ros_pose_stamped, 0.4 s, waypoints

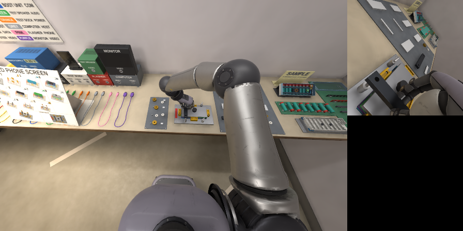R 507 -50 73, 0 0 -100, 1 -100 0, 14, tips 12 25 104, 20 52 105, 5 52 105, -9 36 46. Base. Head 2 58. Camera 120 2 598, 53 2 -85, 4 -100 0
pose: {position: {x: 0.5072, y: -0.0497, z: 0.0725}, orientation: {x: -1.000, y: -0.004, z: 0.002, w: 0.002}}
gripper: {position: 0.0142}
thumb: {thumb_x: 0.0122, thumb_y: 0.0254, thumb_z: 0.1044}
index: {index_x: 0.0195, index_y: 0.0522, index_z: 0.1054}
middle: {middle_x: 0.0049, middle_y: 0.0522, middle_z: 0.1053}
ring: {ring_x: -0.0091, ring_y: 0.0359, ring_z: 0.0464}
base: {forward: 0.0000, left: 0.0000, turn_left: 0.000}
head: {pan: 0.043, tilt: 1.010}

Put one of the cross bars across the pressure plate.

pose: {position: {x: 0.5084, y: -0.0519, z: 0.0717}, orientation: {x: -1.000, y: -0.004, z: -0.006, w: -0.006}}
gripper: {position: 0.0003}
thumb: {thumb_x: 0.0154, thumb_y: 0.0503, thumb_z: 0.0939}
index: {index_x: 0.0176, index_y: 0.0383, index_z: 0.1004}
middle: {middle_x: 0.0042, middle_y: 0.0398, middle_z: 0.0996}
ring: {ring_x: -0.0086, ring_y: 0.0355, ring_z: 0.0467}
base: {forward: 0.0001, left: -0.0001, turn_left: 0.000}
